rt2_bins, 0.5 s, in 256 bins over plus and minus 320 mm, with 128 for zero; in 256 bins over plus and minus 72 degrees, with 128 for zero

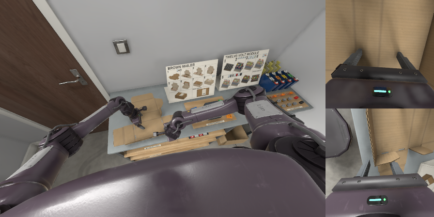R 370 -102 51, 34 2 -94, 94 6 34, 58. L 503 66 17, 1 -26 -97, -100 -4 0, 104. Base. Head -12 58. Camera 120 -15 779, 52 -11 -85, -21 -98 0

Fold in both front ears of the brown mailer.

0 127 138 128 128 128 128 221 128 128 128 128 128 128 11 128 128 128 128 128
